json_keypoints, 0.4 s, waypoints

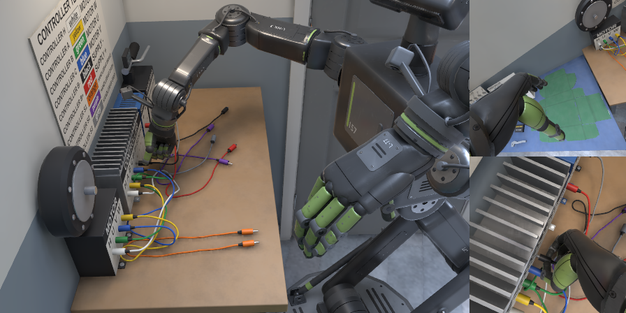R 565 -257 907, 46 42 -78, -18 -82 -54, 2, tips 17 35 107, 19 57 109, 7 46 62, -10 43 55, -22 42 50. L 329 334 1232, 0 0 -100, -100 0 0, 96, tips 15 12 123, 21 -106 124, 4 -106 125, -13 -107 122, -28 -104 102. Base. Camera 548 653 1634, -19 -76 -63, -97 26 -2
{"right": {"points": [508.8, -306.8, 1001.2, 566.5, -247.9, 913.4, 562.5, -265.7, 901.5], "thumb": [17.1, 34.6, 106.6], "index": [18.5, 57.3, 108.5], "middle": [6.6, 45.5, 62.4], "ring": [-9.9, 43.2, 55.2], "little": [-22.0, 42.2, 50.5]}, "left": {"points": [329.1, 333.9, 1352.1, 271.0, 333.6, 1232.2, 387.0, 333.7, 1232.1], "thumb": [15.0, 12.0, 123.1], "index": [21.1, -105.7, 124.2], "middle": [4.0, -106.2, 125.3], "ring": [-12.5, -106.9, 121.5], "little": [-28.2, -104.4, 102.2]}, "base": [0.0, 0.0, 0.000]}

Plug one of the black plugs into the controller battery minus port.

{"right": {"points": [512.5, -307.2, 1001.8, 569.9, -248.9, 913.4, 566.1, -265.7, 902.3], "thumb": [20.3, 54.7, 94.6], "index": [22.9, 37.4, 93.5], "middle": [6.7, 45.7, 62.4], "ring": [-10.2, 43.7, 55.4], "little": [-21.4, 41.5, 50.9]}, "left": {"points": [329.2, 333.8, 1352.1, 271.2, 333.5, 1232.2, 387.2, 333.6, 1232.1], "thumb": [15.0, 11.9, 123.1]}, "base": [0.3, 0.6, 0.000]}
